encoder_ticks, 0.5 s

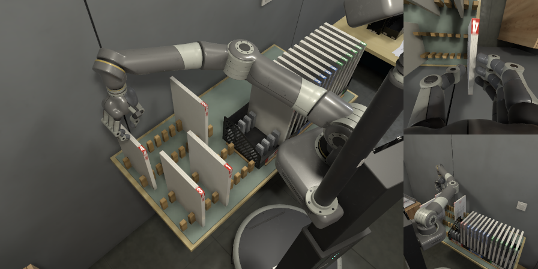R joints -22 82 97 61 -124 120 -63, 466 579 345, -3 5 -100, -30 95 6, 22, tips 0 -24 176, 30 22 178, 0 22 178, -30 22 178. Torso joints 977. Base. Camera -269 612 1261, 53 -23 -82, -42 -91 -2
1793,2978,3147,2744,632,3409,1326,22,0,-24,176,30,22,178,0,22,178,-30,22,178,977,0,0,2048

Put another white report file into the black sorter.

1777,2983,3142,2723,632,3390,1328,21,0,-23,176,30,22,178,0,21,178,-30,22,178,977,0,0,2048
